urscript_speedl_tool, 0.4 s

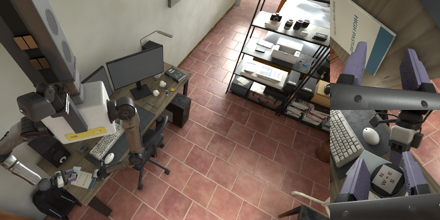R -658 1356 450, 78 39 49, 53 0 -85, 48. L -550 1528 489, -58 81 3, 81 58 -3, 50. Base. Camera 2317, -1 80 60, 100 1 0

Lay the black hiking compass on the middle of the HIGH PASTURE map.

speedl(in_tool([0.000, 0.000, 0.000, 0.00, 0.00, 0.00]), a=5) # right
rq_move(140) # right
speedl(in_tool([-0.003, 0.007, -0.003, -0.02, -0.01, 0.01]), a=5) # left
rq_move(120) # left
set_base([0.000, 0.000, 0.000])
